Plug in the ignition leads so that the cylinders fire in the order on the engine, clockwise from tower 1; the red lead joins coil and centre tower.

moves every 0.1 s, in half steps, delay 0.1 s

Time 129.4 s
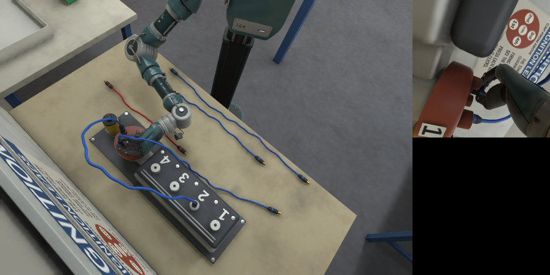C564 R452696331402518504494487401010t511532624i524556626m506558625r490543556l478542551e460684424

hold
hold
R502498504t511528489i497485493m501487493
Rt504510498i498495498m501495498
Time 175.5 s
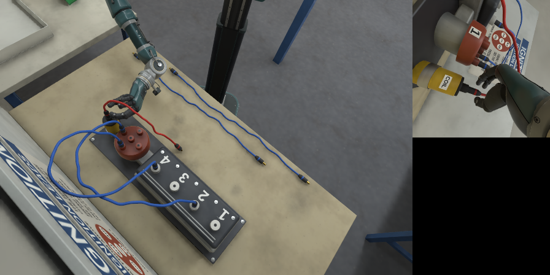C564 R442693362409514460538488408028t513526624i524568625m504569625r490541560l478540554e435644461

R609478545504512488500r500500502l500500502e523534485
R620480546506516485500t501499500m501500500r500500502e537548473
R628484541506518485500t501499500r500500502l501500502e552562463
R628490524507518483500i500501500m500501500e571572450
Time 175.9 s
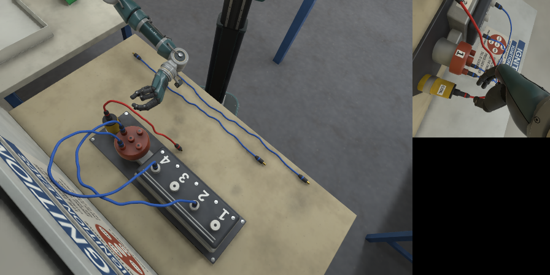C564 R462690371408522468530488406027t515526624i523568625m506568625r490541564l478540558e439651458

R628500497507518483500e592576436
R622510462505518484500t500499500i500502500m500501500e608570423
R609518431505518484500r500499501e616556416
R595526414503518482500t500498500m500501500e615538418
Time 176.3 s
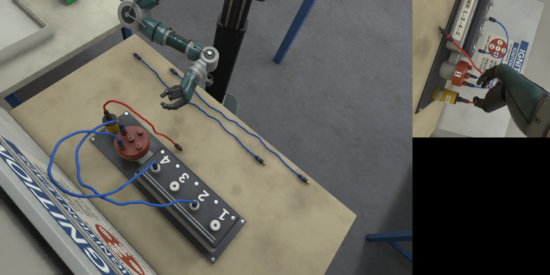C564 R487690371408534480517489402029t515525624i523569625m506569625r490541565l479539559e457666445

R587530405503518482500e614524422
R573540407501516481500i500501500m500501500e607512432
R553554410501514481500
R521564434499512484500m500501500
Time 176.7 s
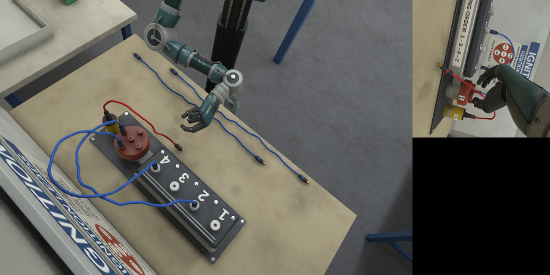C564 R505697353411546493503491400032t515523624i523570625m506570625r490540566l479540559e481672429

R486564465499510487500
R467556491499506492500
R467542501
R482526501
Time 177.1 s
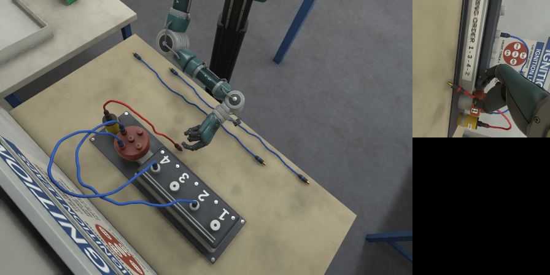C564 R505710344415553501494492401033t515523624i524571625m506571625r490540566l479540559e490673426

hold
hold
R502498501
hold
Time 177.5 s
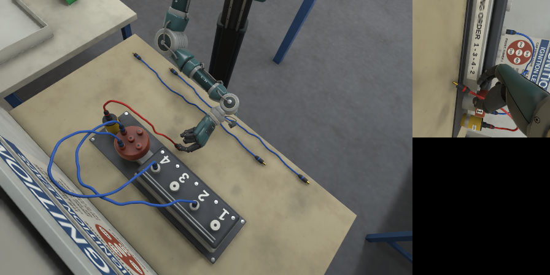C564 R503713344416554500494491401033t515523624i524571625m506571625r490540566l479540559e489673427

R502502501
R504510501500500497500
R507518500498500496500t500502500m500499500r500500499
R507522500498498496500t500506499i500498499m500497499r500501498l500500499
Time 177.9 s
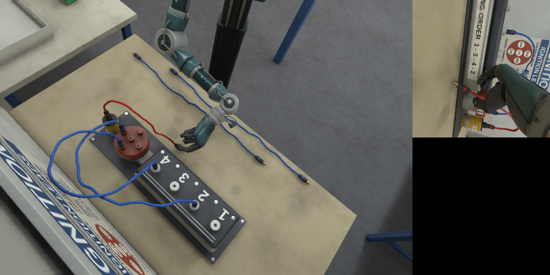C564 R503714344416554500494491401033t515523624i524571625m506571625r490540566l479540559e489673427

R507524500498498496500t500501500i500499500m500499500r500501500l500499500
R504524501498498496500t500498501r500500501
R500524500t500497501m500501501l500500501
R493522500500498497500
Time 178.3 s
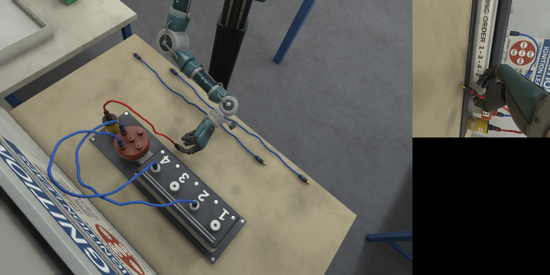C564 R504719344418557499495490401029t515525624i524570625m506569625r490540566l479539559e490674428

R487518501
R484514501
R486510502
R490506500
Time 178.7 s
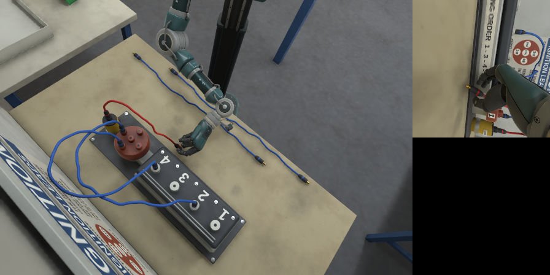C564 R501723344418558498495490401031t515524625i524570625m506570625r490540566l478539560e489674429

R494504501
hold
hold
Rt500504500i500498500m500497500
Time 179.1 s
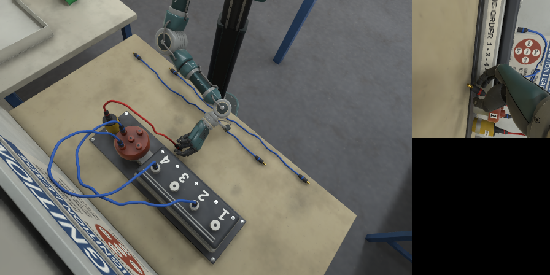C564 R500724344419558498495490401031t515524625i524570625m506570625r490540566l478539560e488675430

Rt500506500i500496500m500495500
Ri500496500m500495500
Rt500505500i500496500m500495500
Rt500505500i500496500m500495500
Rt500505500i500496500m500495500
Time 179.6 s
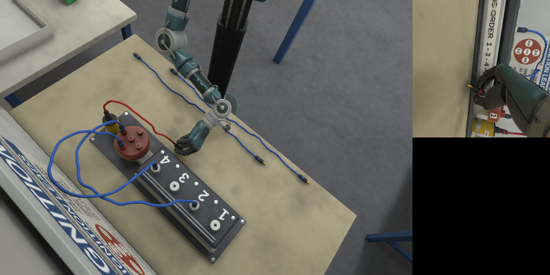C564 R500724344419558498495490401020t515530625i524565625m506564625r490540566l478539560e488675430

Rt500505500i500496500m500495500
Rt500500499i500496500m500500499
Rt500503499i500499500m500498499
Rt501513496i499496498m499493497r500500498l501500499
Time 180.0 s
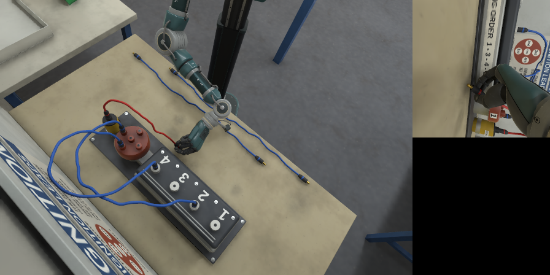C564 R500724344418558498495490401014t515532625i524561626m507561626r490540566l478539560e488675430

Rt502524492i498491497m499489496r500500497l501500497
Rt503530487i498487495m499486493r500500497
Rt503528488r500500497l501500497
Rm499485493r500500497
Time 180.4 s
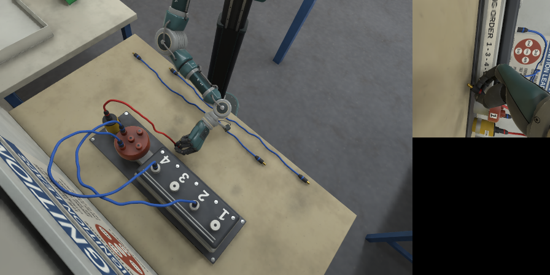C564 R500724344419558498495490401011t515535624i523561625m506560625r490540564l479539557e488675430

Ri498487495r500500497l500500498
Rr500500497l500500498
hold
Rm500486493r500501497l500501498
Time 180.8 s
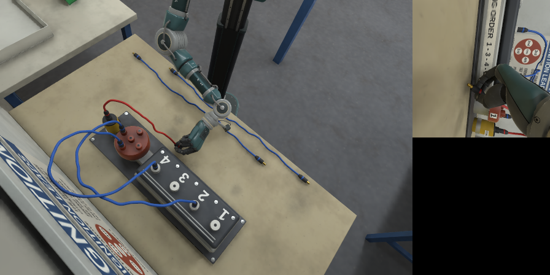C564 R500724344418558498495490401010t515535624i523561625m505560625r490540560l479539554e488675430

hold
hold
Rt501514495i499493498m500493497
Rt499500500i500500501m499500500r500499501l500499501
Rt500499500i500501500m499501500
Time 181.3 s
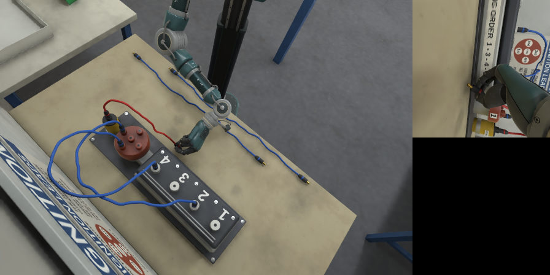C564 R500724344418558498495490401011t515535624i523561625m506560625r491541558l479540552e488675430

Rt500499500i500502500m499501500
Rt500499499i500502499m500502499
Rt500498500i500503500m500503500
Rt500492500i500506500m500506500r500500502l501500502
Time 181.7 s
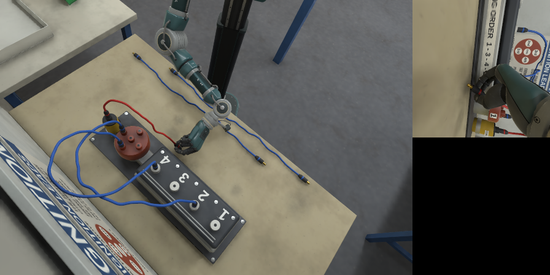C564 R500724344419558498495490401015t515532624i523563625m505562626r491540559l478539553e488675430

Rt500494500i500504500m501505500l500500502
Rr499501504
Rr499501504l500500502
hold
